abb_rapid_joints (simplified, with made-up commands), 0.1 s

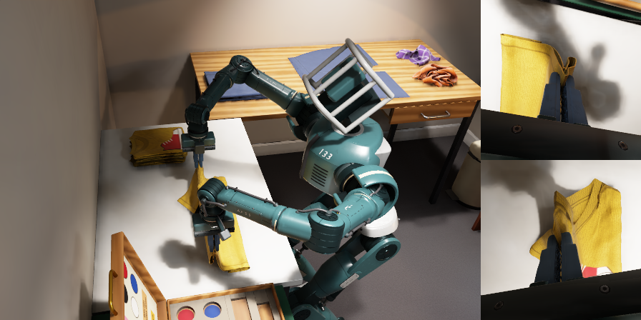R joints 118 37 -112 95 111 -83 -34, 480 -172 110, 2 0 -100, -100 5 -1, 4. L joints 116 38 -112 88 111 -87 -48, 502 208 110, -2 2 -100, 100 -6 -2, 4. Torso joints 251. Base. Camera 670 1024 1100, -22 -75 -63, -97 25 4
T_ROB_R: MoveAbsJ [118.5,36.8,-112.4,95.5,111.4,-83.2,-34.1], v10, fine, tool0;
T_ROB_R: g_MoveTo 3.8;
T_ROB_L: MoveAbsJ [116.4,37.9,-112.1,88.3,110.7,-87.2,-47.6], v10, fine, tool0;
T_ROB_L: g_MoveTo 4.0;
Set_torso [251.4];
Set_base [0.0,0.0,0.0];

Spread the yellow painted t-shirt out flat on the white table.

T_ROB_R: MoveAbsJ [120.4,38.2,-111.4,98.5,112.5,-84.7,-32.2], v150, fine, tool0;
T_ROB_R: g_MoveTo 0.0;
T_ROB_L: MoveAbsJ [118.3,39.6,-111.3,91.4,111.4,-88.9,-46.0], v150, fine, tool0;
T_ROB_L: g_MoveTo 0.0;
Set_base [-0.2,0.0,0.0];
